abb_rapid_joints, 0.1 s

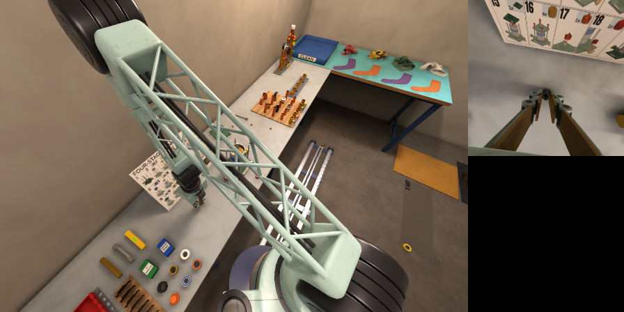R joints -46 62 131 0 -13 -8, 397 386 828, 0 0 -100, 82 -58 0, 18. Torso joints 343. Base. Head -2 55. Camera 52 207 1761, 58 -2 -82, -4 -100 0
MoveAbsJ [-46.4,62.2,130.9,-0.3,-13.1,-8.0], vmax, fine, tool0;
g_MoveTo 18.3;
Set_torso [342.5];
Set_base [0.0,0.0,0.0];
Set_head [-2.2,54.7];

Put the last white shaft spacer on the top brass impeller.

MoveAbsJ [-46.4,61.5,131.3,-0.3,-12.8,-8.0], vmax, fine, tool0;
g_MoveTo 12.7;
